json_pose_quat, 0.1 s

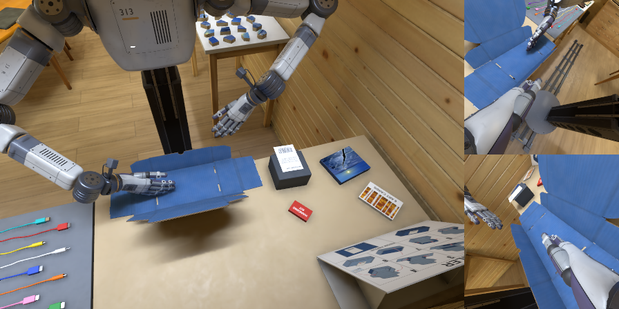R 334 -101 877, -84 40 -36, 53 69 -48, 29, tips 55 104 74, 26 143 97, 5 153 102, -18 144 98, -39 123 85. L 201 208 956, -79 -25 -56, -57 64 51, 29, tips 55 -104 74, 27 -143 96, 4 -154 102, -17 -144 97, -40 -123 85. Base. Camera 919 12 1646, -58 18 -80, 28 96 2
{"right": {"position": [0.334, -0.101, 0.877], "rotation": [0.563, -0.391, -0.727, 0.030], "gripper": 0.029, "thumb": [0.055, 0.104, 0.074], "index": [0.026, 0.143, 0.097], "middle": [0.005, 0.153, 0.102], "ring": [-0.018, 0.144, 0.098], "little": [-0.039, 0.123, 0.085]}, "left": {"position": [0.201, 0.208, 0.956], "rotation": [0.459, 0.417, -0.780, -0.083], "gripper": 0.029, "thumb": [0.055, -0.104, 0.074], "index": [0.027, -0.143, 0.096], "middle": [0.004, -0.154, 0.102], "ring": [-0.017, -0.144, 0.097], "little": [-0.040, -0.123, 0.085]}, "base": [0.000, 0.000, 0.000]}

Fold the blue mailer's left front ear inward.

{"right": {"position": [0.332, -0.105, 0.867], "rotation": [0.586, -0.394, -0.706, 0.052], "middle": [0.004, 0.153, 0.103], "little": [-0.060, 0.123, 0.076]}, "left": {"position": [0.180, 0.235, 0.960], "rotation": [0.514, 0.436, -0.731, -0.105], "middle": [0.003, -0.153, 0.102], "ring": [-0.017, -0.145, 0.097]}}
